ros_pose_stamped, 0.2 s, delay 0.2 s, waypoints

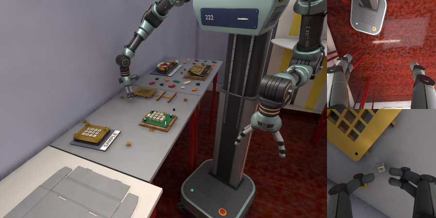R 221 -590 31, 0 0 -100, 41 91 0, 27, tips 0 -22 130, 12 22 131, -12 22 131. L 262 249 116, 0 0 -100, -21 98 0, 126, tips 0 75 145, 12 -74 147, -12 -74 147. Base. Camera 861 383 621, -59 -61 -53, -69 72 -6
right_pose: {position: {x: 0.2215, y: -0.5895, z: 0.0313}, orientation: {x: -0.212, y: -0.977, z: 0.000, w: 0.001}}
right_gripper: {position: 0.0272}
right_thumb: {thumb_x: 0.0000, thumb_y: -0.0223, thumb_z: 0.1300}
right_index: {index_x: 0.0115, index_y: 0.0222, index_z: 0.1306}
right_middle: {middle_x: -0.0115, middle_y: 0.0217, middle_z: 0.1305}
left_pose: {position: {x: 0.2624, y: 0.2490, z: 0.1155}, orientation: {x: -0.107, y: 0.994, z: 0.001, w: 0.000}}
left_gripper: {position: 0.1261}
left_thumb: {thumb_x: 0.0000, thumb_y: 0.0751, thumb_z: 0.1454}
left_index: {index_x: 0.0115, index_y: -0.0741, index_z: 0.1465}
left_middle: {middle_x: -0.0115, middle_y: -0.0741, middle_z: 0.1465}
base: {forward: 0.0000, left: 0.0000, turn_left: 0.000}

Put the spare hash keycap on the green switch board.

right_pose: {position: {x: 0.2224, y: -0.5891, z: 0.0110}, orientation: {x: -0.212, y: -0.977, z: -0.001, w: 0.001}}
right_gripper: {position: 0.0167}
right_thumb: {thumb_x: 0.0000, thumb_y: -0.0186, thumb_z: 0.1289}
right_index: {index_x: 0.0115, index_y: 0.0149, index_z: 0.1305}
right_middle: {middle_x: -0.0115, middle_y: 0.0143, middle_z: 0.1305}
left_pose: {position: {x: 0.2620, y: 0.2490, z: 0.1156}, orientation: {x: -0.107, y: 0.994, z: 0.001, w: 0.000}}
base: {forward: -0.0002, left: -0.0001, turn_left: 0.000}
